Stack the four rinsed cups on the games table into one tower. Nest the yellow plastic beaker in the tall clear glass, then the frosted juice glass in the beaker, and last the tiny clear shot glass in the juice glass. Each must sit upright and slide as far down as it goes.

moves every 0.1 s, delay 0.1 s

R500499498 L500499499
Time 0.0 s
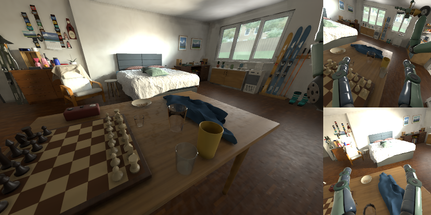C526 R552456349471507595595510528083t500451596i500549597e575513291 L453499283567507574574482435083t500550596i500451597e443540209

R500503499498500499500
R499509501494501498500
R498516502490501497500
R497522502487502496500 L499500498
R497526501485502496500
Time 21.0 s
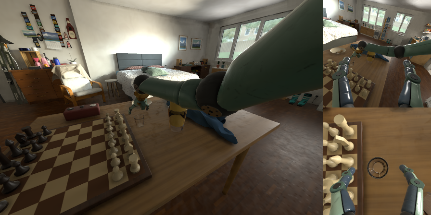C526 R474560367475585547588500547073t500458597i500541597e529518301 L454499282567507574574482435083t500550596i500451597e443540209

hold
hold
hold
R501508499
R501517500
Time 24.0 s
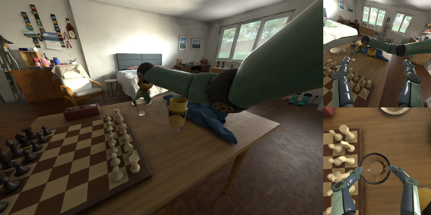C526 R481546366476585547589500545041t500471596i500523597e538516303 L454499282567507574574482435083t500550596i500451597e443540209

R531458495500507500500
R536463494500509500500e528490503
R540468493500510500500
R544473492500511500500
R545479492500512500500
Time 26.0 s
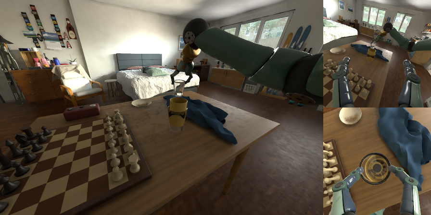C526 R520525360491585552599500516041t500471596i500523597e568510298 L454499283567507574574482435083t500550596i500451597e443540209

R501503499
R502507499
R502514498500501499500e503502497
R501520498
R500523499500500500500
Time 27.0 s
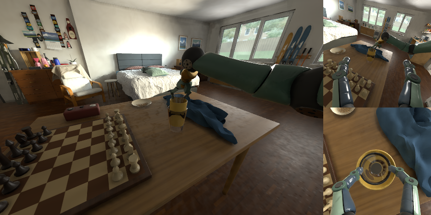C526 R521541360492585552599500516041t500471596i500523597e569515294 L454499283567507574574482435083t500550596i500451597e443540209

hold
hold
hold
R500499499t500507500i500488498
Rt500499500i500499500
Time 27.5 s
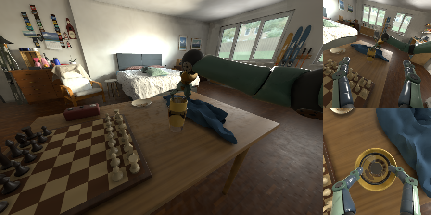C526 R521542360492585552599500516042t500471596i500523597e569515294 L454499283567507574574482435083t500550596i500451597e443540209

Rt500498500i500502500
Rt500496500i500504500
Rt500495500i500509500
Rt500495500i500509500
Rt500497500i500506500
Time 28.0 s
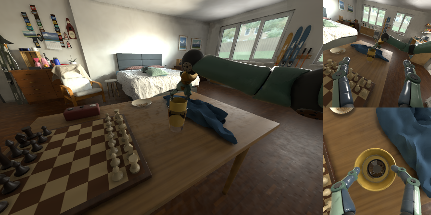C526 R521542360492585552599500516051t500466597i500529597e569515294 L454499283567507574574482435083t500550596i500451597e443540209

Ri500506500
Ri500506499
Rt500496499i500507499
Ri500508499
Ri500503499
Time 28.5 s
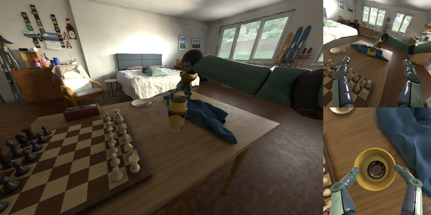C526 R521542360492585552599500516059t500464596i500535596e569515294 L454499283567507574574482435083t500550596i500451597e443540209

Ri500499500
hold
Ri500498501
R500493498t500487499i500511500
R500482496t500483498i500515500
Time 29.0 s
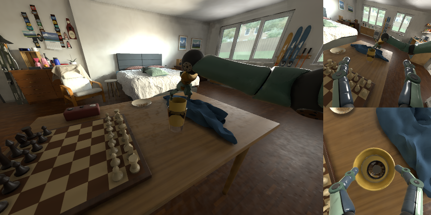C526 R521542360492585552599500516060t500463596i500534597e569515294 L454499283567507574574482435083t500550596i500451597e443540209

R501471491502500500500t500489500
R502463484505500501500
R503463479508500502500i500502500e517488497
R504468476511500502500t500501501
R504477479511500502500
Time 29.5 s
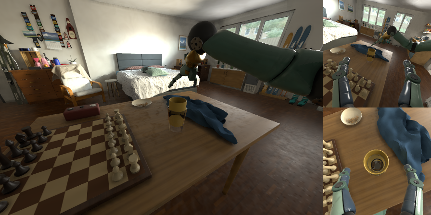C526 R522523351490578562599500516083t500449596i500549596e577509292 L454499283567507574574482435083t500550596i500451597e443540209

R503486485509500501500
R501492491506500501500
hold
hold
hold
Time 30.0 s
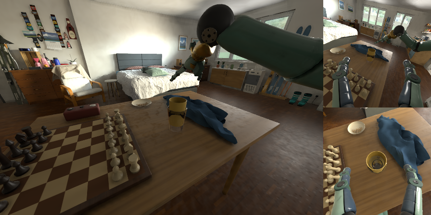C526 R522519347489572569599500516083t500450596i500549597e580508290 L453499283567507574574482435083t500550596i500451597e442540209

hold
hold
hold
hold
hold
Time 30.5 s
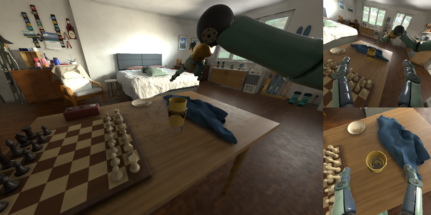C526 R522519347489572569599500516083t500450596i500549597e580508290 L453499283567507574574482435083t500550596i500451597e442540209

hold
hold
hold
hold
hold
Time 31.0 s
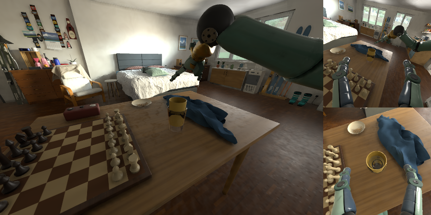C526 R522519347489572569599500516083t500450596i500549597e580508290 L453499283567507574574482435083t500550596i500451597e442540209

hold
hold
hold
hold
hold
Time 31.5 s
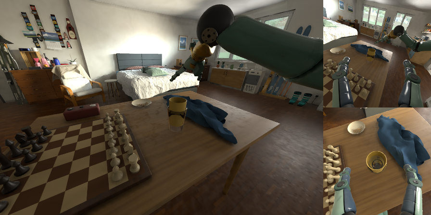C526 R522519347489572569599500516083t500450596i500549597e580508290 L453499283567507574574482435083t500550596i500451597e442540209

done
